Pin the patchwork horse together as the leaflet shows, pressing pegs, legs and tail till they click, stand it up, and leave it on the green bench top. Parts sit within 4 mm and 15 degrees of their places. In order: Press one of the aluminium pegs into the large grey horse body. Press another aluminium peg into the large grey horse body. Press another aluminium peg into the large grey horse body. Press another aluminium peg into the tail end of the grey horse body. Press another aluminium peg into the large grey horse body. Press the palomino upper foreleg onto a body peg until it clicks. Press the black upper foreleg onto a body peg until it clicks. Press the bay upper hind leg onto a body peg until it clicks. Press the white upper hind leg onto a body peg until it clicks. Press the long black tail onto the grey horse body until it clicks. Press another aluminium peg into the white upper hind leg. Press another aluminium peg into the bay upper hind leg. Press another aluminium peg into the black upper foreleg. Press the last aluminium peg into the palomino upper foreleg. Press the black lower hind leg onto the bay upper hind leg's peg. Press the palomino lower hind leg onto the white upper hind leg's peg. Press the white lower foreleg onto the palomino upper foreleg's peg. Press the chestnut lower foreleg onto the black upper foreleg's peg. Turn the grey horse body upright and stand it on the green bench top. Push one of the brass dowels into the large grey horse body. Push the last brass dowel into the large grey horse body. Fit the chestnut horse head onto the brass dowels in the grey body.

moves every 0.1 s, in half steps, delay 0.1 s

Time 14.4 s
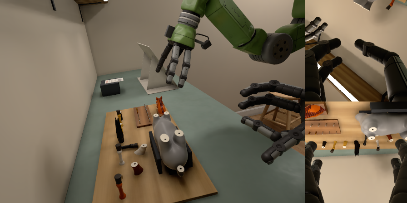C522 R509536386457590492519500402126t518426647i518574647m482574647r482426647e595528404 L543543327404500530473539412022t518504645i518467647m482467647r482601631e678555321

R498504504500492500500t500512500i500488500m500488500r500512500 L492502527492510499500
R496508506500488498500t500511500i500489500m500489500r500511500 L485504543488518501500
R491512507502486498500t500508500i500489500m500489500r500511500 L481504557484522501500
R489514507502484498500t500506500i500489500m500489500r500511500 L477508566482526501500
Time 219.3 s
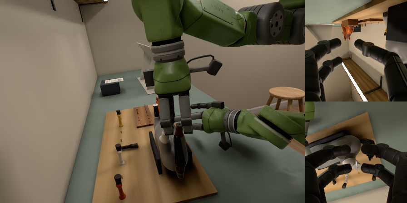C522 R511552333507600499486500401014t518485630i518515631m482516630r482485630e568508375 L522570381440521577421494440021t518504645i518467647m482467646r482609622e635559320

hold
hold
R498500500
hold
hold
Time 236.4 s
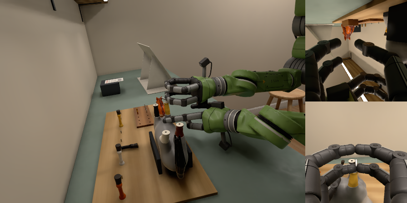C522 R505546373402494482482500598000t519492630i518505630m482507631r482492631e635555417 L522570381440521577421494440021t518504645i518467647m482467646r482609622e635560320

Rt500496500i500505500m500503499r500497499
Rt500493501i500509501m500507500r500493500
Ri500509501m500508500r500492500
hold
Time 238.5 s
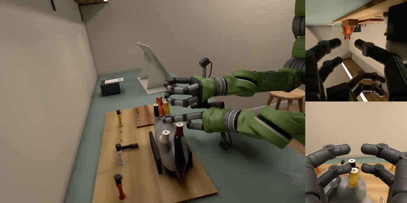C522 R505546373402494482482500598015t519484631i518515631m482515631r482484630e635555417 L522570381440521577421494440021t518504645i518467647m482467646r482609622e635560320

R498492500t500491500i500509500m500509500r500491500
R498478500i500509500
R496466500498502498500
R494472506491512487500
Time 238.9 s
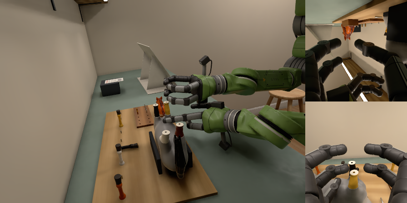C522 R505543373402494482482500598028t519478631i518522631m482522631r482478631e635554417 L522570381440521577421494440021t518504645i518467647m482467646r482609622e635560320

R491486509484524477500
R489498513478536468500
R487504517473542462500
R486508519469544457500
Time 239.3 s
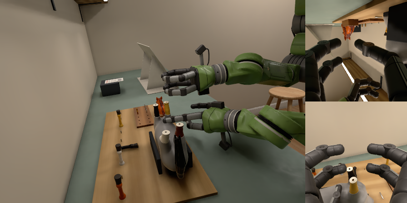C522 R503540376400508498499512599033t519475631i518525631m482524631r482476631e630552416 L522570381440521577421494440021t518504645i518467647m482467646r482609622e635560320

R486508519469546455500
R484508519471546456500
R484508519469544455500
R484508521469544455500
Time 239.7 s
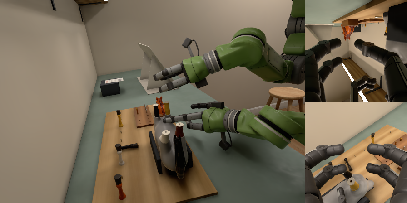C522 R501542381411540524537528589033t519475631i518525631m482524631r482476631e614548406 L522570381440521577421494440021t518504645i518467647m482467646r482609622e635560320

R484508521469546455500
R484508521469546455500
R484508523469544455500
R482508523469544455500
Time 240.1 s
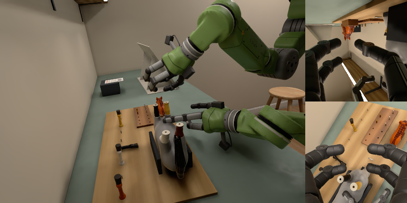C522 R499544386440571536572528564033t519475631i518525631m482524631r482476631e595537396 L522570381440521577421494440021t518504645i518467647m482467646r482609622e635560320

R482510523469544457500
R484516523471542460500
R488526521475536464500
R491546515480528472500e455464514 Le500502500
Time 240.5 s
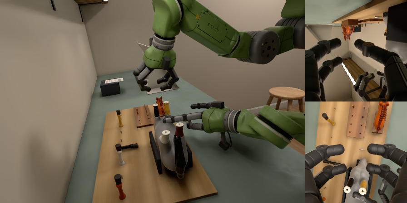C522 R496547391477592532594513532033t519475631i518525631m482524631r482476631e576522394 L522570381440521577421494440021t518504645i518467647m482467646r482609622e635560320

R493568511487520481500
R498586506493510489500
R500598502
R500592500
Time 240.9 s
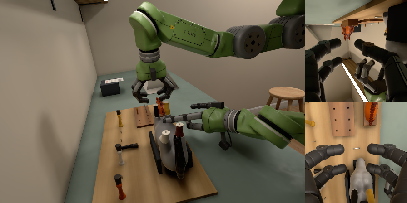C522 R495560393496597524599500516033t519475631i518525631m482524631r482476631e569521397 L522570381440521577421494439021t518504645i518467647m482467646r482609622e636560320

R500574500
R500552498
R500538498
R500524500
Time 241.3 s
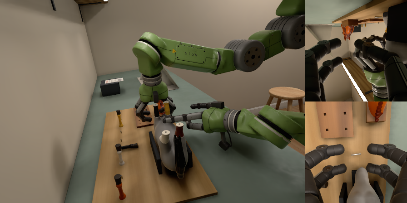C522 R495577393496597524599500516033t519475631i518525631m482524631r482476631e570530397 L522570381440521577421494439021t518504645i518467647m482467646r482609622e636560320

R500512500
hold
hold
hold
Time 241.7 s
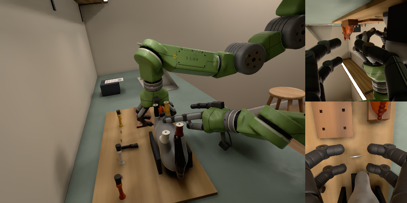C522 R495580393496597524599500516033t519475631i518525631m482524631r482476631e571532397 L522570381440521577421494439021t518504645i518467647m482467646r482609622e636560320

hold
hold
R502500500
hold
R500500500
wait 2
R498502502500498500500
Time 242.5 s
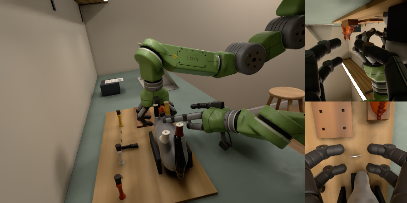C522 R495580393496597524599500516033t519475631i518525631m482524631r482476631e571532397 L522570381440521577421494439021t518504645i518467647m482467646r482609622e636560320

R498506502500494500500
R496508502500490500500
R496512502500488500500
R496516504500490500500
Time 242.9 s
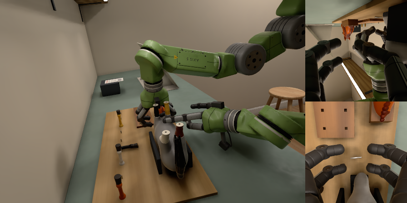C522 R495581393495597524598500522033t519475631i518525631m482524631r482476631e571532398 L522570381440521577421494439021t518504645i518467647m482467646r482609622e636560320

R498520506500494500500
R498520504
R498516504
R500510504
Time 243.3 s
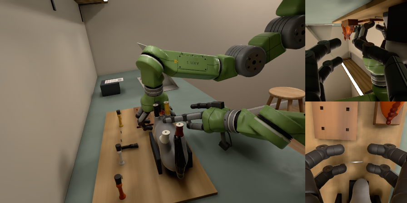C522 R494585394494597524597500525033t519475631i518525631m482524631r482476631e572534398 L522570381440521577421494439021t518504645i518467647m482467646r482609622e636560320

R500506502
R500504500
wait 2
R500502500
R500504502
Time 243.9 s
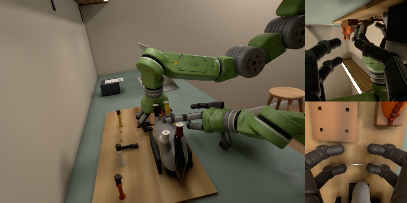C522 R494586395494597524597500525033t519475631i518525631m482524631r482476631e572535398 L522570381440521577421494439021t518504645i518467647m482467646r482609622e636560320

R500508502
R498510500
R498508500
R500506500
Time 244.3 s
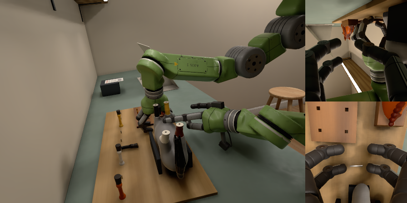C522 R494587395494597523597500525033t519475631i518525631m482524630r482476630e572535399 L522570381440521577421494439021t518504645i518467647m482467646r482609622e636560320

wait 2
Rt500507500i500495500m500496501r500504501
hold
Ri500495500m500496501r500504501
Ri500495500m500496501r500505501
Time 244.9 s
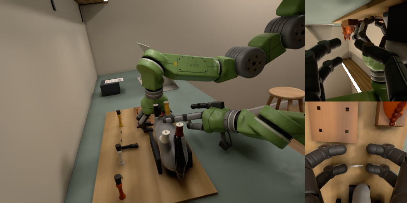C522 R494587395493597523597500525025t519480631i518522631m482522630r482478630e572535399 L522570381440521577421494440021t518504645i518467647m482467646r482609622e635560320

Rt500501500i500495500m500495500r500505500
Rt500501500i500495500r500505500
Rt500502500i500495500m500495500r500505500
Rt500503500i500495500m500496501r500505501
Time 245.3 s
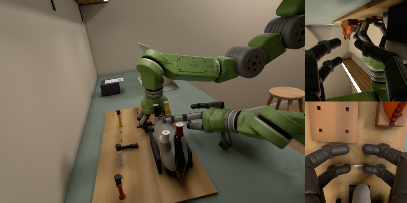C522 R494587395493597523597500525017t519483631i518516631m482518630r482483630e572535399 L522570381440521577421494440021t518504645i518467647m482467646r482609622e635560320

Rt500503500i500495500m500500501r500500501
Rt500504500i500495500r500499500
Rt500504500i500495500
Rt500504500i500495500
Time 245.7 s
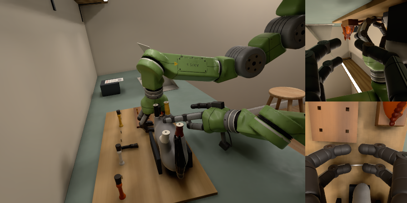C522 R494587395493597523597501525009t519486631i518511631m482517631r482484631e572535399 L522570381440521577421494440021t518504645i518467647m482467646r482609622e635560320

Rt500504500i500495500
Rt500504499
Rt500504500
hold
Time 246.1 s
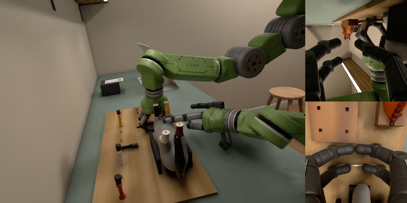C522 R494587395493597523597500525000t519491631i518506631m482517630r482483630e572535399 L522570381440521577421494440021t518504645i518467647m482467646r482609622e635560320

Rt500504500
Rt500500499i500497498m500499500r500501500
Rt500500498i500495497m500497499r500503499 Lr500498502
Rt500500498i500495497
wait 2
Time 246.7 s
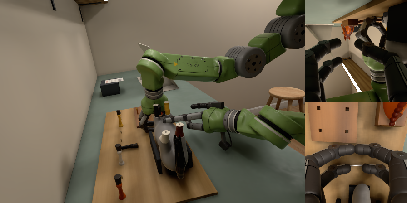C522 R494587395493597523597500525000t519491630i518504630m482517630r482483630e572535399 L522570381440521577421494440021t518504645i518467647m482467646r482609622e635560320

hold
hold
hold
hold
hold
hold
hold
hold
hold
Rt500501499i500497498
hold
Ri500498498
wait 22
Rt500502499i500497499
hold
hold
Rt500501499
hold
hold
R500500500
R500494500
R500488500
R500484498
R500482496
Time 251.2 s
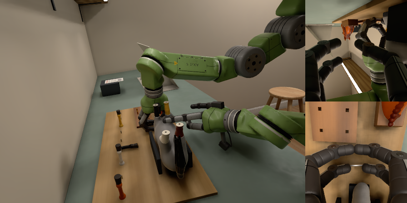C522 R494586395494597523597500525000t519491630i518504630m482517630r482483630e572535399 L522570381440521577421494439021t518504645i518467647m482467646r482609622e636560320

R500480494
R502476494
R500472494
R500478494
